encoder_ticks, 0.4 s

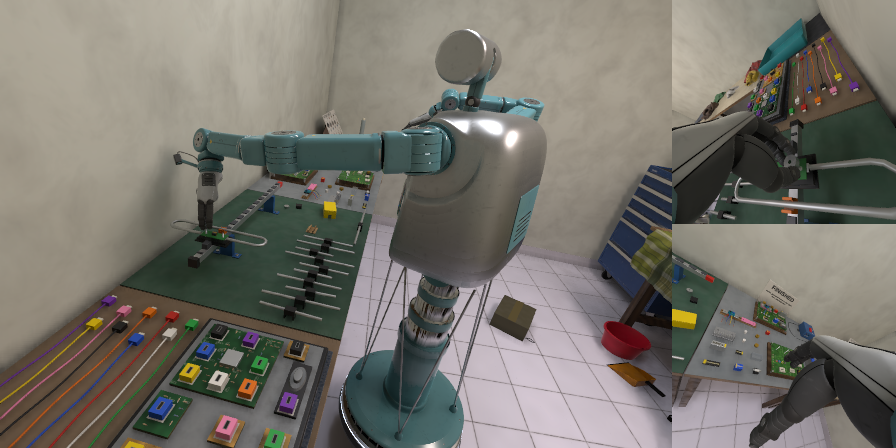R joints 36 104 -22 127 83 -58 37, 414 -401 1085, 0 0 -100, 100 0 0, 96, tips 15 -12 123, 21 106 124, 4 106 125. L joints 85 39 -85 39 67 -113 148, 502 504 918, 0 0 -100, 87 -49 0, 13, tips 16 -32 124, 24 -61 125, 6 -58 125. Torso joints 312. Base. Camera -285 946 1376, 55 -71 -44, -74 -66 14
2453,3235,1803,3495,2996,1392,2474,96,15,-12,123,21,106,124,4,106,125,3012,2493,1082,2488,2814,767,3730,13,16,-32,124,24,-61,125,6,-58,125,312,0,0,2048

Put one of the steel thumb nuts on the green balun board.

2453,3235,1803,3496,2996,1392,2474,96,15,-12,123,21,106,124,4,106,125,2997,2480,1075,2481,2799,782,3740,0,17,-45,120,23,-54,122,6,-52,122,312,0,0,2048
